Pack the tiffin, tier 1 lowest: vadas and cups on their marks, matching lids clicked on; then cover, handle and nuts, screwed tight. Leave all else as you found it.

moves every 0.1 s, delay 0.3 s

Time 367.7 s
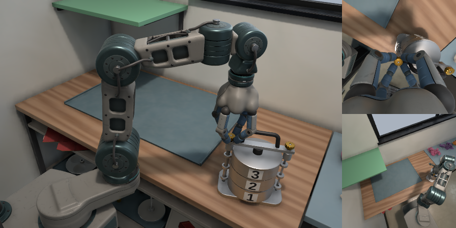C534 R546622400500600500570500429020t500479657i519500658m500518658r481500658e475567396

R498512501500504500500m500462470
R499512501500510501500
R499512501500515502500
R499512501500518502500
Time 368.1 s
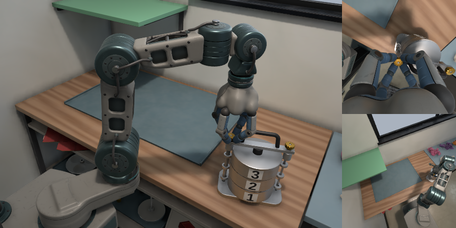C534 R546622400501600500569499428017t500480657i518500657m500516656r483500657e474567396

R499512501500520502500
R499512500500522502500
R500512500500519502500
R500512499500512502500
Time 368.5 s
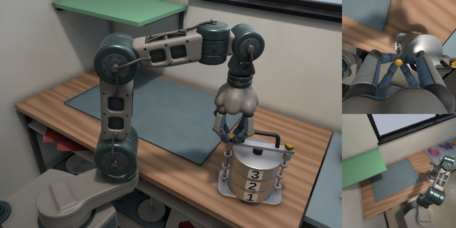C534 R546622401502600500553499415017t500481656i518500658m500517656r482500657e474567398

hold
R501512497
hold
hold
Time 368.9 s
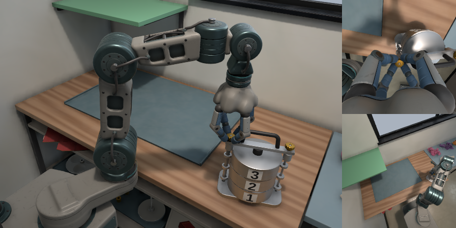C534 R546622401503600500538499408016t500484655i518500658m500520656r482500657e473567399

R500505497500501503500t500514492i473500484m500474486r526500485
R500499497500497503500t500501499i497500499m500497499r503500499
R501498498t500498500i502500500m500502500r498500500
R500499499500498501500t500497500i504500500m500504500r496500500
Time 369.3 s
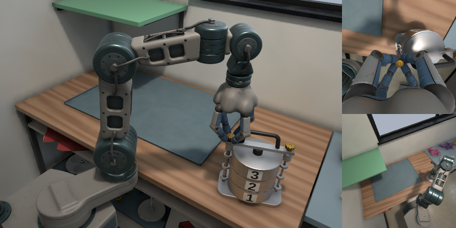C534 R546622401502600500539499408017t500484655i518500658m500520656r482500657e473567399

R500499499500484500500t500498499i504500499m500504499r496500499
R500500499500470500500
R500500499500477500500m500499500
Ri501500500m500499500
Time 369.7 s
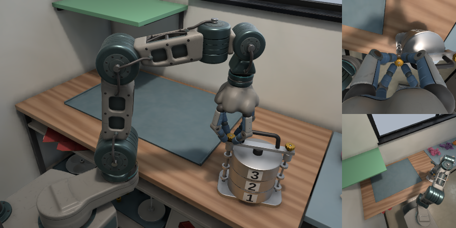C534 R546622401500600500546500411024t500480656i521500658m500522656r478500658e474568398

hold
Ri503500500r498500500
Rt500499502i495500500m500498501r504500500
Ri495500500
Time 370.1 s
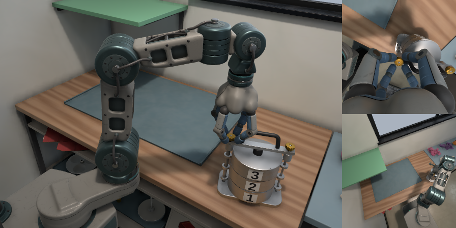C534 R546622400501600500567499426025t500479655i524500657m500523656r476500657e474567397

Rt500500502m500498501
Rt500503501i495500500m500497501r505500500
Rt500504501i499500500m500496501r505500500
Rt500505500m500495500r499500500
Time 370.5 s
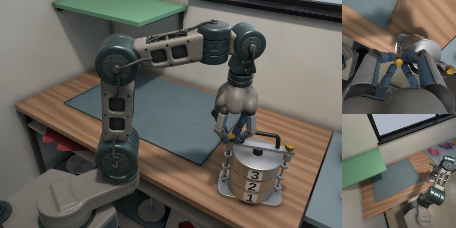C534 R546622401501600500567500426025t500478657i521500658m500522657r479500657e474567397

Rt500505497i490500495m500492496r509500496
Rt500515491i472500484m500476485r526500485
Rt500525483i460500471m500462472r539500472
Rt500527482i457500467m500459468r542500468
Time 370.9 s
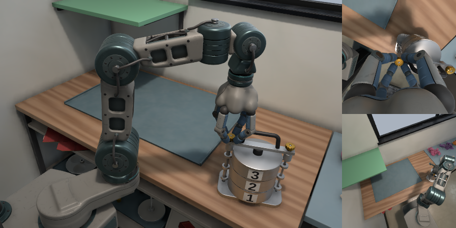C534 R546622401501600500567500426021t500480658i521500658m500520658r480500658e474567397

R500501500m500460469
R500506500i458500468
R500512499500502500500
R500512499500507501500
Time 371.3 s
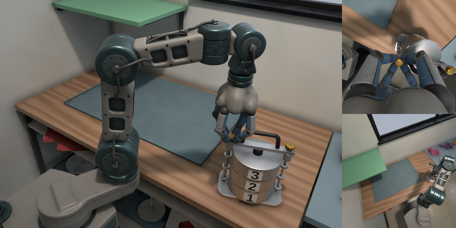C534 R546622401501600500567500426017t500483656i518500657m500518657r482500657e474567397

R500512500500513502500
R500512500500518502500
R500512500500520502500
R500512500500521502500
